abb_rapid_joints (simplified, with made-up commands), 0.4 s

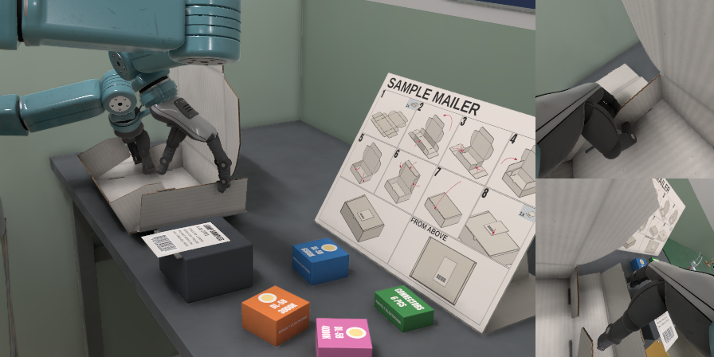R joints 91 23 -106 109 61 -102 148, 446 -134 114, -5 7 -100, 52 -85 -8, 96, tips 15 -13 123, 21 107 124, 4 107 125. L joints 31 9 -31 88 -11 -97 107, 531 189 7, 21 -23 -95, -25 -95 18, 0, tips 18 -35 105, 20 -50 103, 6 -45 63. Torso joints 290. Base. Camera -133 -1095 533, 57 74 -36, 79 -61 0
T_ROB_R: MoveAbsJ [91.1,22.9,-106.1,108.9,60.5,-101.9,147.5], v10, fine, tool0;
T_ROB_R: g_MoveTo 96.0;
T_ROB_R: Set_thumb [15.5,-12.7,122.9];
T_ROB_R: Set_index [20.7,106.9,123.7];
T_ROB_R: Set_middle [4.0,106.5,125.2];
T_ROB_L: MoveAbsJ [30.7,9.1,-31.2,87.7,-10.6,-96.7,107.4], v10, fine, tool0;
T_ROB_L: g_MoveTo 0.0;
T_ROB_L: Set_thumb [17.9,-35.2,104.5];
T_ROB_L: Set_index [20.2,-50.0,102.8];
T_ROB_L: Set_middle [6.2,-45.3,62.6];
Set_torso [290.1];
Set_base [0.0,0.0,0.0];

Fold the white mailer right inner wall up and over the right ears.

T_ROB_R: MoveAbsJ [93.2,14.1,-103.5,101.1,65.3,-103.5,146.8], v150, fine, tool0;
T_ROB_R: Set_thumb [15.4,-12.7,123.1];
T_ROB_R: Set_index [21.7,104.9,124.7];
T_ROB_R: Set_middle [4.1,106.3,125.3];
T_ROB_L: MoveAbsJ [30.8,8.8,-31.6,85.3,-10.2,-95.5,107.2], v30, fine, tool0;
T_ROB_L: Set_thumb [19.1,-50.5,97.4];
T_ROB_L: Set_index [21.7,-39.1,98.9];
T_ROB_L: Set_middle [6.2,-45.0,62.6];
Set_torso [287.8];
Set_base [0.1,0.0,0.0];
